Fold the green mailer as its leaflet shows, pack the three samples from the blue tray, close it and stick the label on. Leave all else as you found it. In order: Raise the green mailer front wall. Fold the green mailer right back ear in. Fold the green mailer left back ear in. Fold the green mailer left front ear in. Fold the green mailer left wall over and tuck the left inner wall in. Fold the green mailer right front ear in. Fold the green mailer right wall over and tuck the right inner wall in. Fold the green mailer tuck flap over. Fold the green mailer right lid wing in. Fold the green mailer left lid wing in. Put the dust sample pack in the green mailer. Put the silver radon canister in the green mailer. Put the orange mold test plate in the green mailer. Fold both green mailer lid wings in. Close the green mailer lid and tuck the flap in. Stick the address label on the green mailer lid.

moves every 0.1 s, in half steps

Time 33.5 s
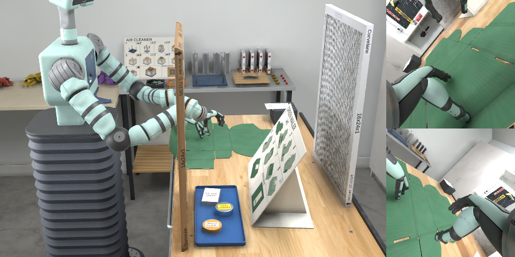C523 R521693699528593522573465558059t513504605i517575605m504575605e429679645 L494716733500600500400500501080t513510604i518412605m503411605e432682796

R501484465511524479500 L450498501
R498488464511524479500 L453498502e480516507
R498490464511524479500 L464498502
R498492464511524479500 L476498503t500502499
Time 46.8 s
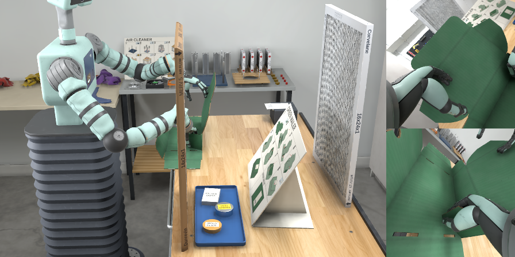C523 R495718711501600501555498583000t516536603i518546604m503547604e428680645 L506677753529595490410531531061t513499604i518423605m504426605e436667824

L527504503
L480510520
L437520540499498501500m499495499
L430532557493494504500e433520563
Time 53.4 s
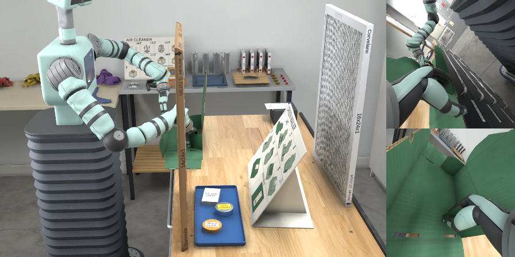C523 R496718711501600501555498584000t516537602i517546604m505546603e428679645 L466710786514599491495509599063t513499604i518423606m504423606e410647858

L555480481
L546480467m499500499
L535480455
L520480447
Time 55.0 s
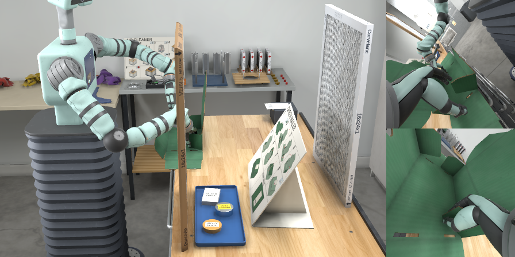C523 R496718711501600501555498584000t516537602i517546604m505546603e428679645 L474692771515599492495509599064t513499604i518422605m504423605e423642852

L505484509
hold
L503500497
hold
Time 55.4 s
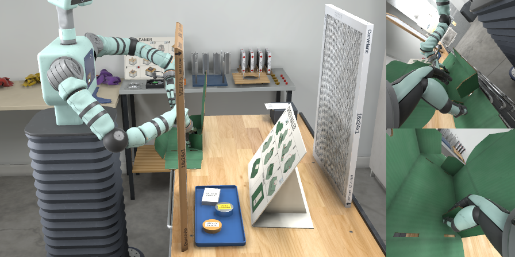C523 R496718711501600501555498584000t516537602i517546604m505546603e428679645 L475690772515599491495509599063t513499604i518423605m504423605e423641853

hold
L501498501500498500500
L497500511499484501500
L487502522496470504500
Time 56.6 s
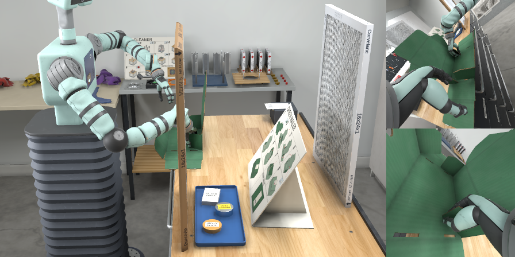C523 R496718711501600501555498584000t516537602i517546604m505546603e428679645 L466692786512599492438514577063t513499604i518423605m504423605e404633863

L486504523496462504500
L486510520496462504500
L484524515496464498500
L483536507495466491500
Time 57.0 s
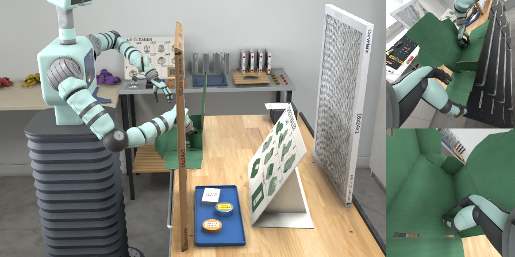C523 R496718711501600501555498584000t516537602i517546604m505546603e428679645 L462695791513599492419515556063t513499604i518423605m504423605e396636865

L483544502494466487500
L482548500494466487500
L483548499495466486500
L483550499495466486500
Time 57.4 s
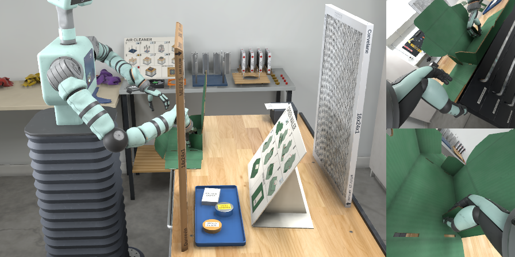C523 R496718711501600501555498584000t516537602i517546604m505546603e428679645 L458705792525596492409526533063t513499604i518423605m504423605e383655862

L486556496495470483500
L490566495495474480500
L498582494494484473500e419584430
L508596491493496466500e423578416
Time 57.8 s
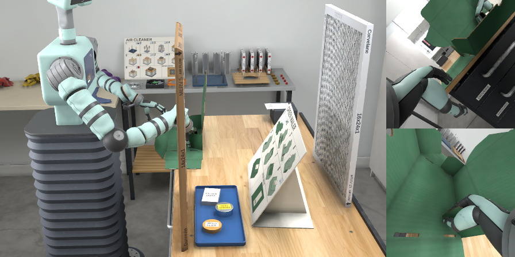C523 R496718711501600501555498584000t516537602i517546604m505546603e428680645 L456720792542591493410542514063t513499604i518423605m504423605e365675849

L522592489496500469500e443576403
L537576491499502474500e469570399
L549544491
L550514493
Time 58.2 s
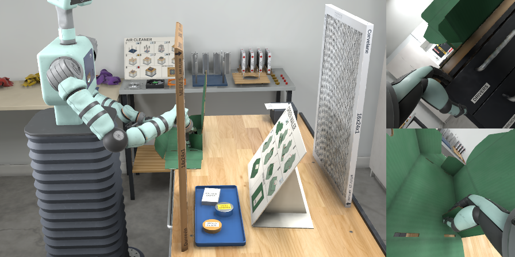C523 R496718711501600501555498584000t516537602i517546604m505546603e428679645 L463736790558581491420558513063t513499604i518423605m504423605e359689831

L536500498
L514498501500500500500
hold
hold
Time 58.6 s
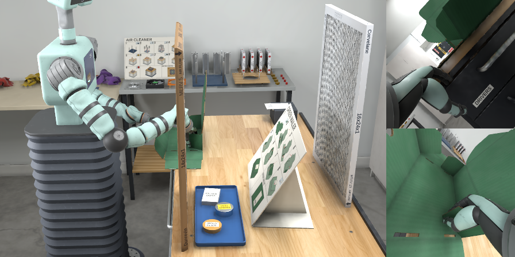C523 R496718711501600501555498584000t516537602i517546604m505546603e428679645 L467736790558581491420559513063t513499604i518423605m504423605e363690831

hold
hold
Rt502527484i500481491 L504468502m499500501
Rt502525486i500483492m499494498 L505438503t500501501i500498501m499498501
Rt501524487m499495498 L506430500t500507500i500493500m499491500
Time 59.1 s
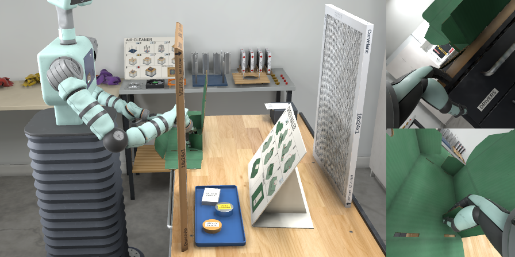C523 R496718711501600501555498584000t515537602i516546604m504546603e428679645 L467729790558581491420559513064t513499604i518422605m503423606e364687836

Rt501523488i500484493 L503428495t500511499i500492500m500485499e519470542
Rt501522488i500485493 L499430484i500492500m500484499e518474535
L500432476500500497500i500495499m500488498e516486521
Rt501522489m501496498 L500436467500500494500e508500503
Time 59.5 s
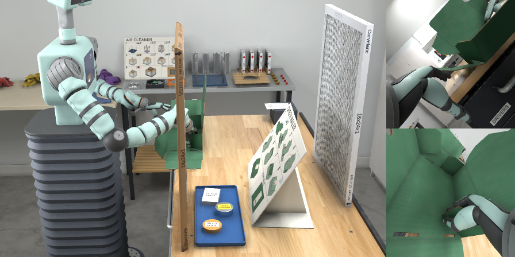C523 R496718711501600501555498583000t517536603i522545604m503546603e428679645 L466714787558581491420559513080t513510603i518412605m503407605e368682843

Rt500522489i495487494 L497442460498500491500m501497499e503512489
L496448450498502489500m501500500
L499456442499502487500m501504501
L502464436498500489500i501496499m500506501
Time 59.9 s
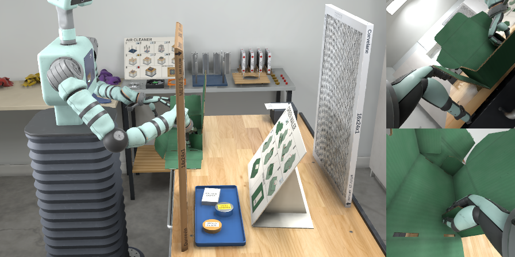C523 R496718711501600501555498583000t516536603i520546604m504546603e428680645 L466703777564576490425565513080t513510603i517414605m504405605e369686838

L505474434498500489500i501495498
L505484445499496493500m500503500e511530452
L502490458500492497500i501496499e507528451
L504496462499482496500e491534427
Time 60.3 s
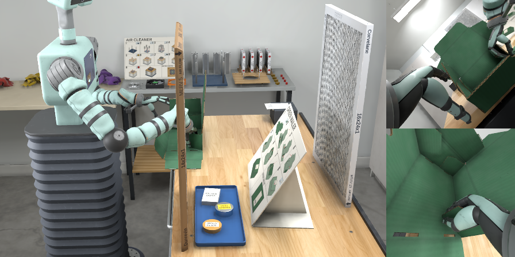C523 R496718711501600501555498583000t516536603i520546604m504546603e428679645 L466699766569572492429569509080t513510603i517411604m503411605e371694826

L506502465500474494500
L517498468500486503500
L531496475501506513500i503499500
L538498482503520521500i504500500
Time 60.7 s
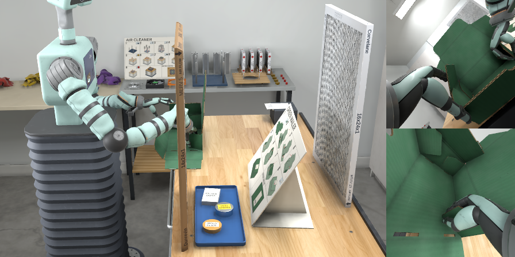C523 R496718711501600501555498583000t516537603i520546604m504547603e428679645 L469698759568573498427568502080t513510603i516408603m504411605e373699814

L540496488504526526500i504502501
L539496490504528526500i503503501
L539498490504528526500i502503501
L533502489507524529500i502503501e583474533
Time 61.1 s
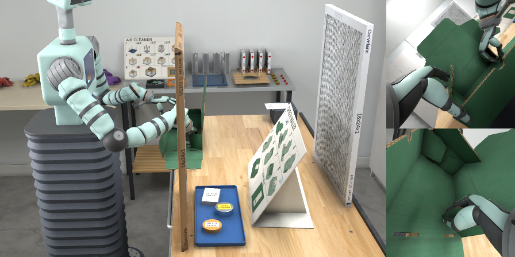C523 R496718711501600501555498583000t516537603i520546604m504547603e428679645 L476698757552584488418554520080t513511603i519410604m504411605e389696821

L526506490509520532500t500498501
L520510490511516533500i501502501
L516512491512512535500
L513512494512506538500t500497501i500501500
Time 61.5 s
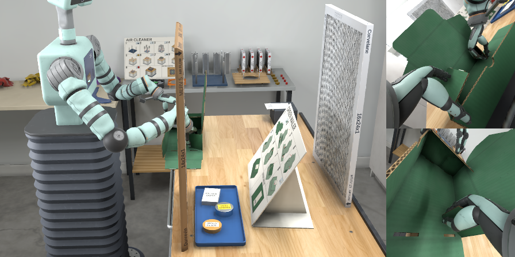C523 R496718711501600501555498583000t516537603i520546604m504547603e428680645 L479700755529595490411531534080t513511603i519412605m504411605e404692822

L510514496512502538500i499501500
L507514496513498536500
L507514499513496536500i499499500m500501501
L508514500513492536500i499498500
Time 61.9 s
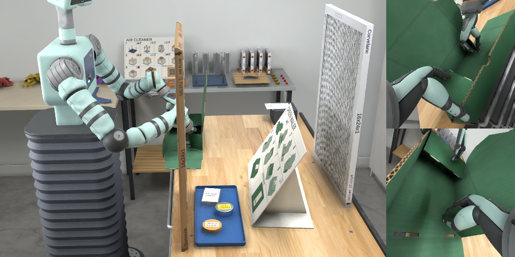C523 R496718711501600501555498583000t516537603i520546604m504547603e428680645 L479702755503600499407504535080t513510603i519412605m503409604e415689816

L507514502512488535500
L505514506511484533500m500503501e534488469
L505512509509480532500
L504512510507476529500m499504502
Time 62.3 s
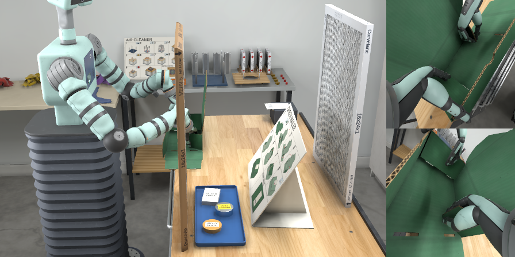C523 R496718711501600501555498583000t516537603i520546604m504547603e428679645 L479705756478597506405478524080t513510603i518412605m505409605e422687809

L501508513504476526500m498504501
L502496514505490517500m498504501
L502484514504506507500i500501500m498502500
L502488514504520499500t500494502i500504501m499503500
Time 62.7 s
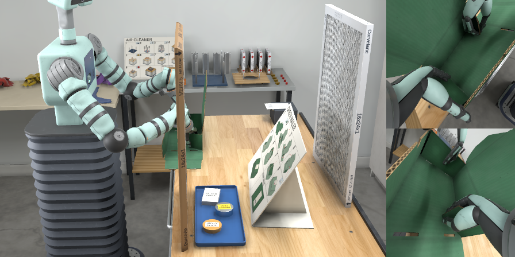C523 R496718711501600502555498583000t516537603i520546604m504547603e428679645 L479705758465594506408465516080t513509604i518413605m505411606e425686807

L503496513505530490500t500487503i500508502m499505500
L506502513505534488500t500478503i500512502m499508500
L506504513502534487500t500475503i500512502m499509501
L509506513502534487500t499477501i500509501
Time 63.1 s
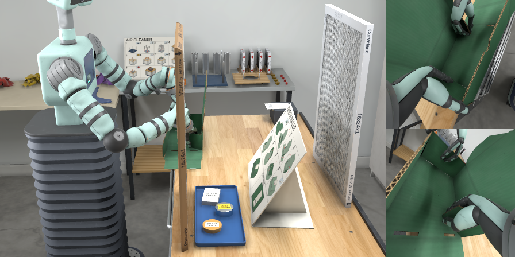C523 R496718711501600502555498583000t516537603i520546604m504547603e428679645 L479704761475596516412471537064t517499606i517429608m505416606e424685811

Rt500520490 L512510513501532489500t497476500i500507499m499509500
L513512512499532490500
L513514512499532490500t497483498i500503498m499506499
L514516509498532491500t497484495i500505496m499512498
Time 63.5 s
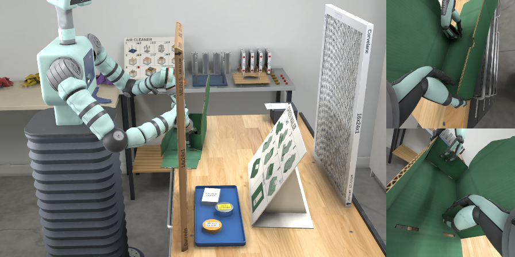C523 R496718711502600502555498583000t517537603i520547604m504546603e428680645 L481706763487597521421477558043t518485607i517437607m504422606e422685816

L515514508496532490500t496491496i500502497m499510499
L514510506496532490500t496499498i500497499m499506500
L514510506499532490500t496503499m499505500
L515510505499532490500t495511500i500489501m500499501e491502508
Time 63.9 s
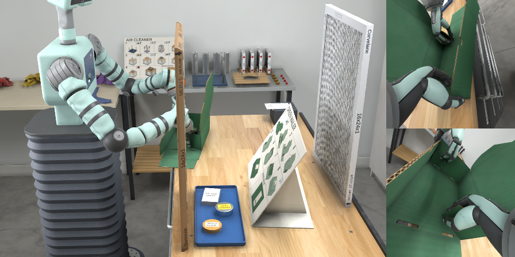C523 R496718711502600502555498583000t517537603i520547604m504546603e428680645 L483708764499598521436483575038t518484604i517437605m504430605e420684820

L514508504498532491500t495506500i500495500m500502500
L513506502498530494500t496507500i500495500m500499500
L511506501500530497500t498501500i500501500m499503500
L510504499500530497500t500499500
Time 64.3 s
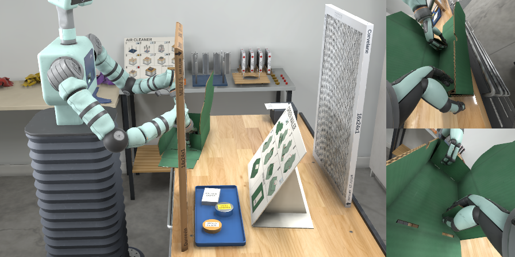C523 R496718711501600502555498583000t517537603i520547604m504546603e428680645 L486710765508598519455486588049t512492604i517431605m504430605e421684821

L510504499500530497500t500496500i500503500m499500500
L511504498500530497500t501496500m500501500
L509502498502528496500t501493500i500504500m500502500
L507498502504526496500t501493500i500504500m500504500
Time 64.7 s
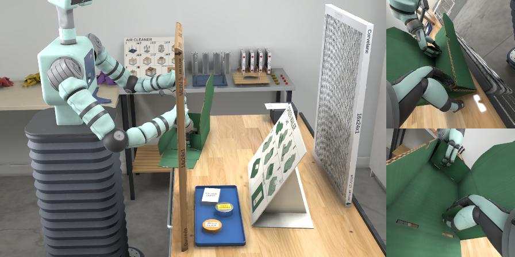C523 R496718711501600502555498583000t517537603i520547604m504546603e428680645 L488711764515597517476487596042t513487604i517434605m503431605e423682821

L507494505507524493500t500494500i500504500m500504500
L504492504505518490500t500495499i500504499m500505499
L501494504501510489500t500495499i500505499m500505499
L500498500494506487500i500505499m500505499e479516500
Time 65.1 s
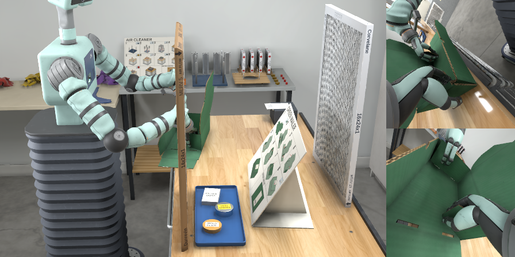C523 R496718711501600502555498583000t517537603i520547604m504546603e428679645 L489710765524596517489485598032t513480604i518437605m503434605e423681823

L500500497491504487500t500497500i500505500m500504500
L500502494489504488500t500498500
L500502494489506488500t500498500i500504500m500503500
R499518496 L499502493491506487500t500497500i500504500m500504500
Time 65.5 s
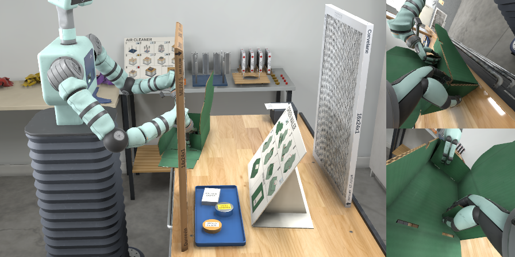C523 R496718711501600502555498583000t517537603i520547604m504546603e428679645 L489710764533594509492494599025t513477604i518441605m503438605e418685822

R499512496 L500502494491506487500
R500504497 L500502494489506488500t500495499i500504499m500503500
R501498499 L499504493489504488500t500493499i500505499m500503500
L499512493493502493500t501491498m500503500
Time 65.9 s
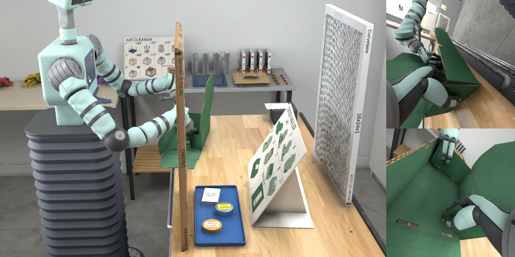C523 R496717711501600500555499583000t517537603i520547604m504546603e429679645 L490711763543590500495502600022t513478604i518445605m504442605e413688822

L499522496t501489497i500504499m500503499
L498532494t503487496i500504499m500503499
R499500499 L498540491t502488497i500505499
L499530493i500506499m500503500
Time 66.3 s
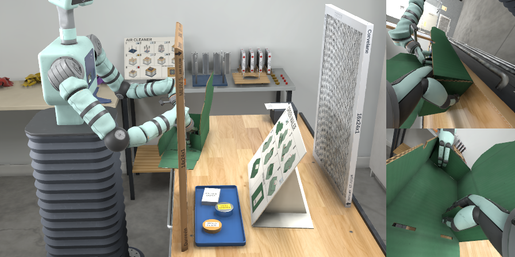C523 R496717711501600500555500583000t517536603i520546604m504545603e429679645 L490716763543590499496503600013t512473603i518448604m504445604e411689821

Lt502491498
Lt503489497
Li499504498m500501499
Lt503487496i499505498m500501499
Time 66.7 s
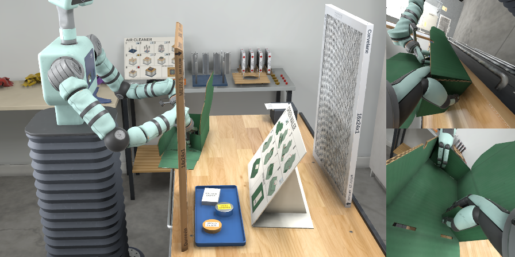C523 R496717711501600500555500583000t517536603i520546604m504545603e429679645 L490716763543590498496504600011t511473603i518451604m504447604e411689821

L498516494
Rt499522488m500498499 L499518496t503486495i500505498m500502499
L500522494t503485495i500506498
L500524494t504486495i500505498e487514485
Lm500501500
